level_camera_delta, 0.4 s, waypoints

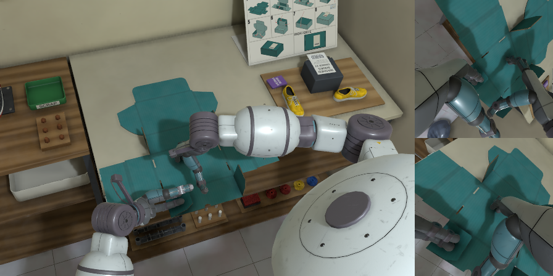R 26 1151 703, 18 91 -37, -39 42 82, 119, tips 21 -44 130, 30 159 131, 6 160 131. L -3 1097 615, 91 7 42, 21 -93 -30, 119, tips 21 14 152, 30 -127 154, 6 -130 154. Base. Camera 1995, 5 80 60, 100 -7 0

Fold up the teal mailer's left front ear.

R503510496492500497500t500500500i500500499m500498503 L440497450513501502500t500500500i500497499m500499501 B500500500
